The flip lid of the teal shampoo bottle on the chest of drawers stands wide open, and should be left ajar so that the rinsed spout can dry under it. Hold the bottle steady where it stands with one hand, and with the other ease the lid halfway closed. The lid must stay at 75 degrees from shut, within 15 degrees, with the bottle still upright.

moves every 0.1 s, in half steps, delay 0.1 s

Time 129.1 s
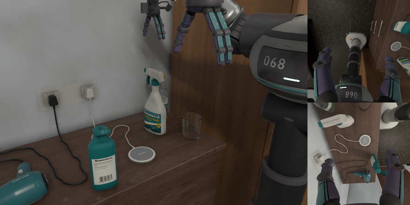C522 R500523462500600500557500418083t500450596i508549597m492549597e515476408 L517516343500600500443500582083t500550596i508451597m492451597e567483320

hold
R496502487497502505500t500504500i500496500m500496500 L497500505505498503500
R488506466494504511500t500507500i500493500m500493500 L488504510510498510500
R482510444489506520500t500510500i500490500m500490500 L479508518518496519500
R476512425487508527500t500505501i500497501m500497501 L474510523523494524500
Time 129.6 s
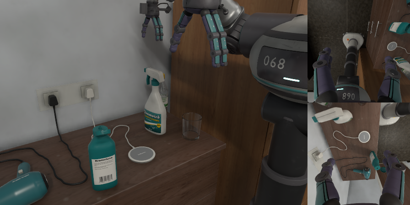C522 R498524457494600497556501417077t500455596i508544597m492544597e516476406 L516516345495600505442493581083t500550596i508451597m492451597e567484320

R473514416485510529500t500516502i500489502m500489502 L470510526527494526500
R472514414483510529500t500499499i500499499m500499499 L470512528527494528500
R472514414483510531500t500499499i500499499m500499499 L471512530527494528500
R472514414483510531500t500500499i500500499m500500499 L471512530527494528500
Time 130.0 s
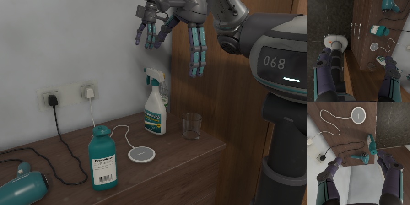C522 R493527441475596488550502414059t500465598i508536598m492536598e522476395 L510518350478595521442470576083t500550596i508451597m492451597e568487315

R473514416483510529500t500518499i500487500m500487500 L468514528527494528500
R472516414483510529500t500501500i500499500m500499500 L468514528525494526500
R469518420485510529500t500495499i500503499m500503499e552490472 L470512528525494526500
R470518426485508527500e558460508 L474512525525494524500
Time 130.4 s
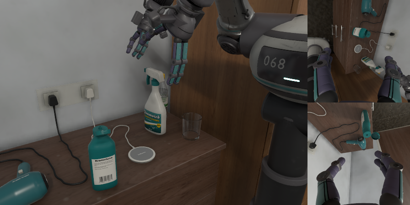C522 R486531420451585479542502409052t500469597i508532598m492532598e530479383 L502521357456581539448442563083t500550596i508451597m492451597e567491311

R472516434486506525500e544460520 L478512524522494522500
R474520448490506522500e519482513 L479510520518496519500
R478520465491506516500i500501500m500501500e499498504 L482508515513498514500
R487512482e494502501 L491502508507498507500
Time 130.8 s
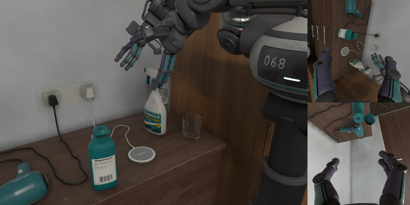C522 R480535408436573475537501407065t500462596i508538597m492538597e539472385 L497524362443567548456426551083t500550596i508451597m492451597e567495309

R495504495498500502500e496500501
hold
L500500500
L500502500
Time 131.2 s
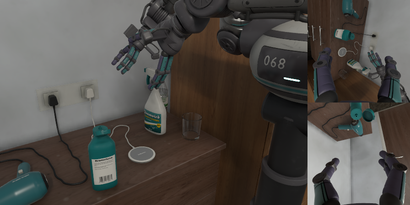C522 R478536406434571474536500407065t500461596i508538597m492538597e538473385 L496524363442565549457424549083t500550596i508451597m492451597e566496309

R500506500e500508500 L500508500e500508500
R502516500e500518500 L500516500e500518500
R502528500e502530500 L500528500e500530500
R500538500e500538500 L500538500e500538500
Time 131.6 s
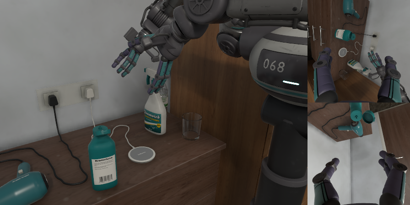C522 R478538406434571474537500407065t500461596i508538597m492538597e538474385 L496526363442565549457424550083t500550596i508451597m492451597e566498309

R500548502e496544501 L502546502e500542500
R500552502e492548499 L502552502e500546498
R500550500e494546499 L500550500e500546498
R500542500e500542500 L500542500e500542500
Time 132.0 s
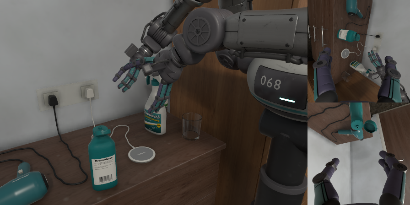C522 R478549406434571474537500407065t500461596i508538597m492538597e537484385 L496537363442565549457424550083t500550596i508451597m492451597e566507309

R500542500e500542500 L500540500e500542500
R502540500e502542500 L500540500e500542500
R502540500e502542500 L500540500e500542500
R500540500e500542500 L502542500e500542500
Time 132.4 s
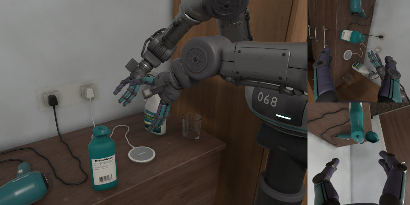C522 R478557406434571474537500407065t500461596i508538597m492538597e537493385 L496545363442565549457424550083t500550596i508451597m492451597e566516309

R500540500e500542500 L502540500e502540500
R500540500e500542500 L500540500e500540500
R500540500e500542500 L500540500e500542500
R500542500e500542500 L500542502e500542500
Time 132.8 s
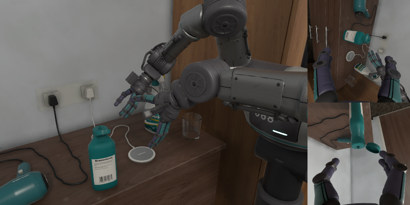C522 R478566406434571474537500407065t500461596i508538597m492538597e537502385 L496554363442565549457424550083t500550596i508451597m492451597e566525309

R500540502e500542502 L500540500e500542500
R500540502e500542502 L500540500e500542500
R502542500e500542500 L500542500e500542500
R502542500e500542500 L500542500e500542500
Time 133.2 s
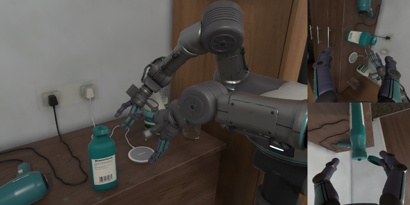C522 R478575406434571474537500407065t500461596i508538597m492538597e537511385 L496563363442565549457424550083t500550596i508451597m492451597e566534309

R500540500e502542500 L502540502e500542500
R500536500e504540501 L502536502e502540500
R500528500e511536502 L500528500e502536502
R500518500e506524501 L500516500e500524500
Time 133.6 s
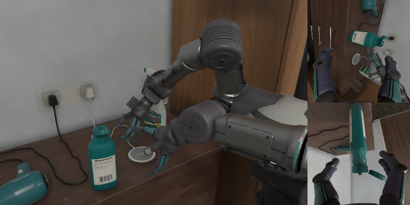C522 R478584406434571474537500407065t500461596i508538597m492538597e537520385 L496572363442565549457424550083t500550596i508451597m492451597e566543309

L500506500e500510500
hold
hold
hold
R489514496t500502500i500498500m500498500e487502506 L493504507507500507500
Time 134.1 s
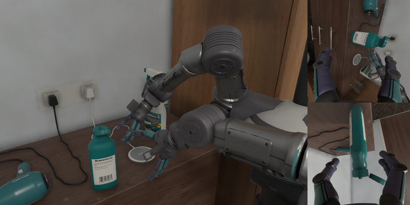C522 R478585406434571474537500407065t500461596i508538597m492538597e538523385 L496573363442565549457424550083t500550596i508451597m492451597e566546309

R476528490t500505500i500495500m500495500e472504513 L484508515515498516500
R467536486i500495500m500495500e462508515 L475512521520494521500
R467538484i500495500m500495500e460512513 L470512526523492524500
R469534487i500495500m500495500e464512513 L470512526525494526500e484508515
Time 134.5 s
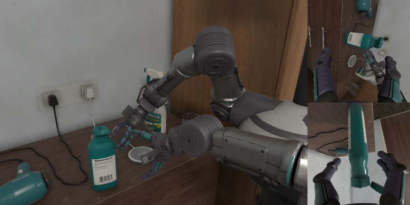C522 R474590404434571474537500407058t500465596i508535597m492535597e533524387 L493575366435554553464416541083t500550596i508451597m492451597e565548309

R474530489t500501500i500495500m500495500e470512512 L474514525523496524500e481536507
R480524489t500502500i500495500m500495500e477510508 L478512524520496521500e480568500
R486516492t500503500i500495500m500495500 L481508518517496517500
R493508497t500504500i500495500m500495500 L486504511512496512500
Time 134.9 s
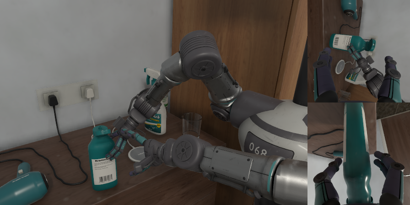C522 R468597402434571474537500407051t500467596i508529597m492529597e526526389 L487577371426533558478406526083t500550596i508451597m492451597e561556311

Rt500504500i500495500m500495500
R500500500t500504500i500495500m500495500
Rt500499500i500495500m500495500
R500500500i500495500m500495500
